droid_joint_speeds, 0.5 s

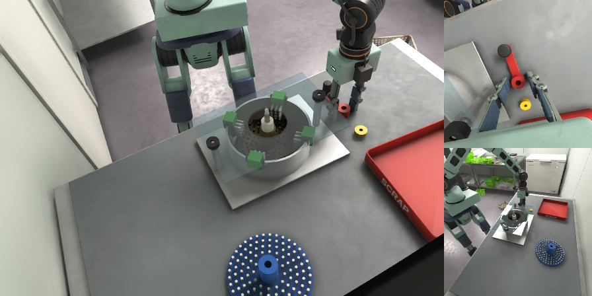R joints -33 45 11 94 -11 42 34, 433 353 884, 0 0 -100, -27 96 0, 47. Torso joints 393. Base. Camera 1020 76 1578, -60 -5 -80, 11 98 -14

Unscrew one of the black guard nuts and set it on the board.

[0.00, -0.31, -0.04, -0.04, 0.14, 0.33, 0.22, 0.66, 0.000, 0.000, 0.000, 0.000]
